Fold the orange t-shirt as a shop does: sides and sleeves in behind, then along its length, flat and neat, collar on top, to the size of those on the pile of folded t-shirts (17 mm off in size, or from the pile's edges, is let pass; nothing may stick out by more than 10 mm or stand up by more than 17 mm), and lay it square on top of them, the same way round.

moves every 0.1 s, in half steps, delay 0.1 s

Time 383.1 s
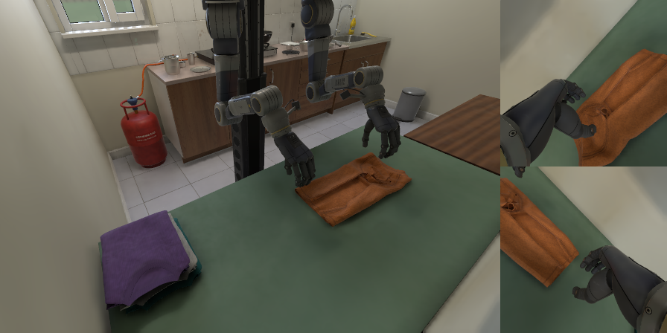C538 R534611382502600498569497428043t515518625i521576626m504576625r488576621l473578609e478595459 L603608412502600492470508595067t515492625i521411626m504409625r487410622l472409608e577593509

B529474466
B536467458
R494506489 B538465455
L497500497 B536468458
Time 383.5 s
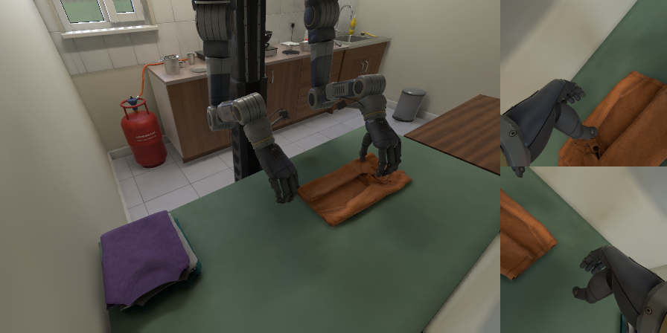C538 R518612362502600498561497421043t515518625i521576626m504576625r488576621l473578609e471595447 L589609384501600492480508598069t515495625i521411626m504411626r487410622l472409608e574593488

B528475467
B516486480
hold
hold
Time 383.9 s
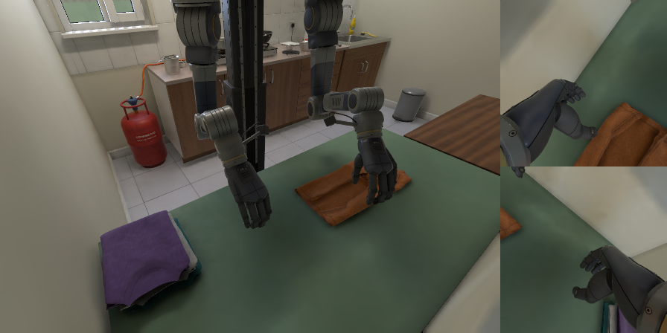C538 R502612347502600498554498416043t515518625i521576626m504576625r488576621l473578609e463595436 L575609363501600492489508599069t515495625i521411626m504411626r487410622l472409608e569593465

hold
hold
hold
hold
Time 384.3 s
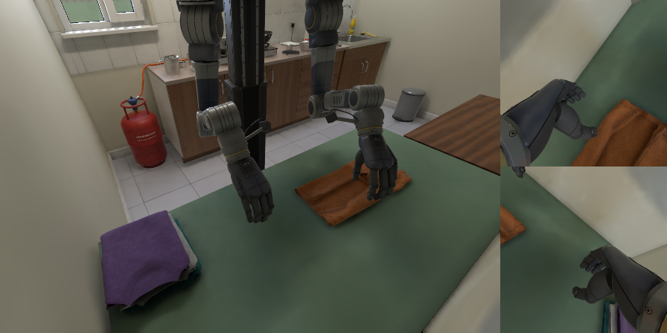C538 R504611350502600498554497416043t515518625i521576626m504576625r488576621l473578609e463595436 L577608366501600492489508599070t515495625i521411626m504411626r487410622l472409608e569593465

hold
hold
hold
hold
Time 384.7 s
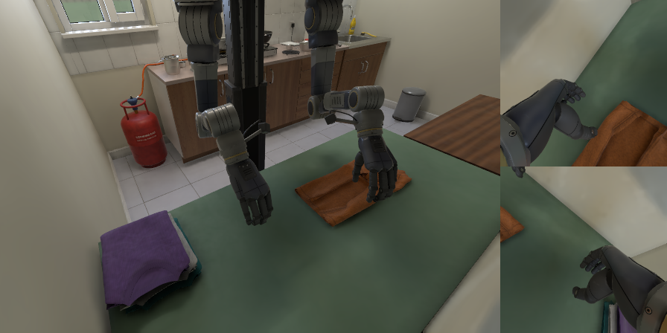C538 R503611349502600498554497416043t515518625i521576626m504576625r488576621l473578609e463595436 L576608365501600492489508599070t515495625i521411626m504411626r487410622l472409608e569593465

R500500503500496500500 L500500500500502500500
R502500507500490500500 L500500500500506500500t500495500i500502500m500502499r500502500l500501500
R501498514500484500500 L499498501500510500500t500498500i500501500m500501500
R503498521499478499500 L497498503500514500500t500491500i500504500m500503500r500502500l500501501
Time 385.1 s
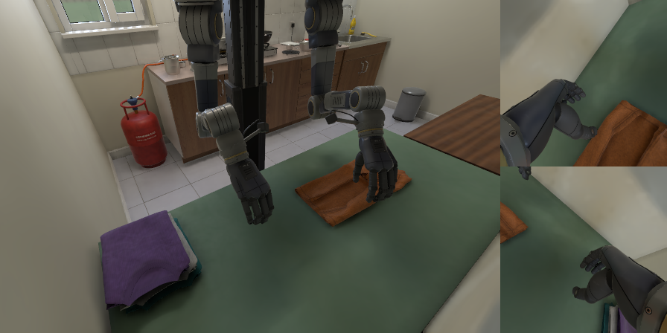C538 R504612350502600498558497419043t515518625i521576626m504576625r488576621l473578609e463595436 L577609365501600492492508599066t515493625i521412626m504412625r487411622l472410608e570593465

R507498525499474499500 L497498503501518499500t500499500i500501500m500501500
R509498526500470500500 L496500502503522500500t500493500i500504500m500503500r500502500l500502501
R510500528500468500500 L493500499503522500500t500503500i500501500m500501500
R513502528499466499500m500499500 L493500499500522500500t500501500i500502500m500502500r500503500l500503500
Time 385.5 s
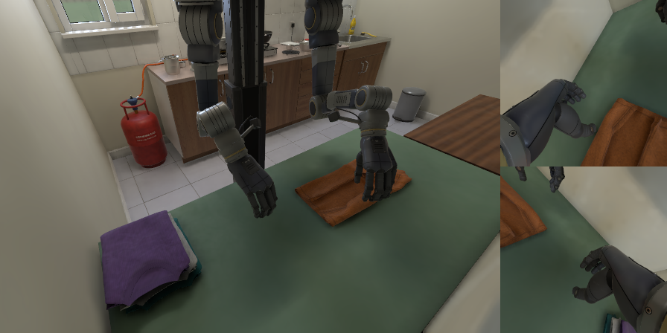C538 R505611355503600498574497433043t515518625i521576626m504576625r488576621l473578609e463595437 L576609365500600493506507600058t515488625i521415626m504414626r487413622l472411609e571593464

R516500530499466499500 L490500502500522500500
R516500533500468500500 L489500501501522499500t500499500i500502500m500503500r500503500
R518500532501468499500 L487500499501522499500t500496500i500502500m500501500l500501500
R520502531501466499500 L489502498501522501500t500499500i500502500m500503500r500502500l500502500
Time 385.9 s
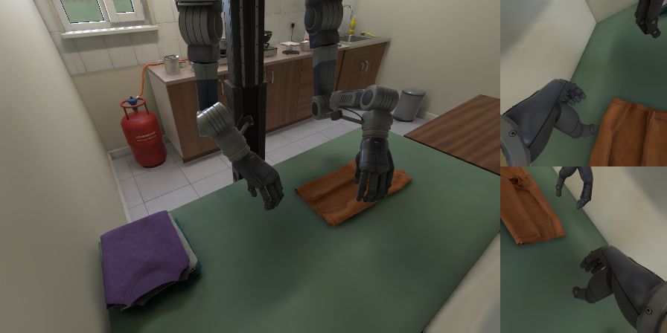C538 R509612361504600498588496454043t515518625i521576626m504576625r488576621l473578609e463595438 L573609365499600494523506597058t515490625i521416626m504416626r487416622l472414609e572592462

R522502530500466500500 L487502499501522501500t500497500i500502500
R523500528500468500500 L487500499501522499500t500490498i500506499m500504499r500502500l500502500
R525500530500468500500 L486502498501522499500t500498500i500501500m500501500
R526502531499468499500 L484502500501522501500t500492499i500505500m500504500r500503500l500502500
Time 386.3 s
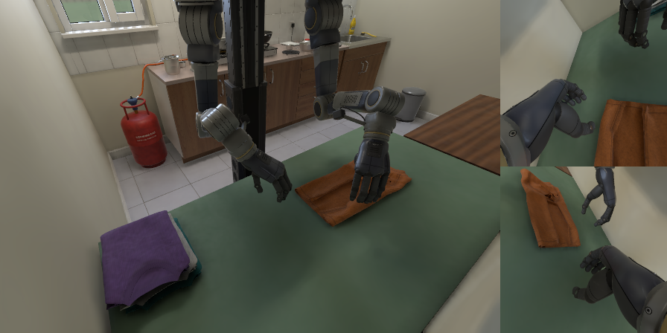C538 R514612368504600499597496477043t515518625i521576626m504575625r488576621l473578609e463595436 L571609364499600496539504592047t515482624i521421625m504420625r487418622l472416609e574591459

R526502531500468497500 L484502500501522501500t500503500i500500501m500501500
R529502531501468499500 L486504498501522499500t500502500i500501500r500502500l500502500
R532506531500466500500 L483508498501526499500m500501500
R533512532500466500500 L481512497501530499500t500501500i500501499r500502500l500502500
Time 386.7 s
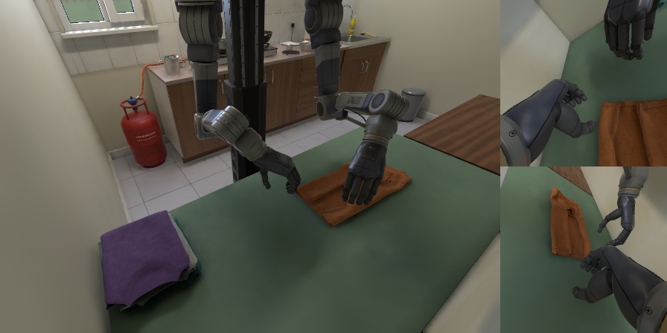C538 R521613374505600500600495503043t515518625i521576626m504575625r488576621l473578609e462595433 L567611363499600497555503583047t515483624i521422626m504421625r487421622l472419609e576589456

R536516532500468497500 L477518496501530499500i500501500
R539518534500468497500 L474524496501530499500r500502500l500502500
R540522536500468500500 L473528495501532499500t500495500i500502500m500501500
R543524536500468500500 L473530495501530499500t500498500m500502500r500501500
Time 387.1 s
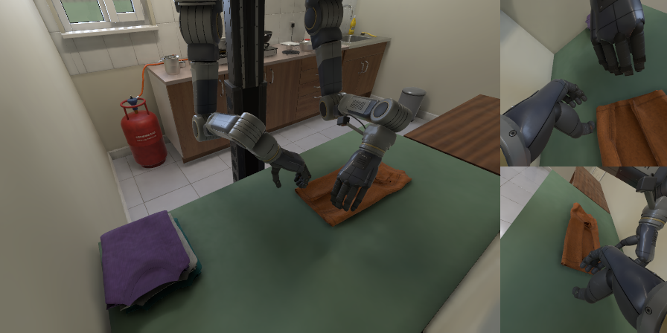C538 R529617381506600502596494528043t515518625i521576626m504575625r488576621l473578609e462594429 L562615362499600499573501568046t515484624i521423626m504422625r487423622l472421609e577587452

R539522532501472499500 L474528496500526500500t500494500i500504500l500501500
R533518526501476499500 L477524496500522500500t500501500i500501500
R524514521500482497500 L483518498500516500500i500499500
R516510515500490497500 L490510499500510500500
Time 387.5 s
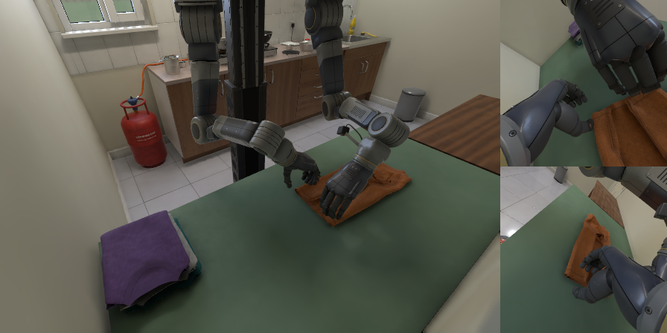C538 R537622387505600503588494547043t515518625i521576626m504575625r488576621l473578609e463593424 L557622361500600500585500553040t515480624i521426625m504424625r487423622l472422609e577585447

R507504507500496500500 L494504500500506500500
R502500504
hold
hold
hold
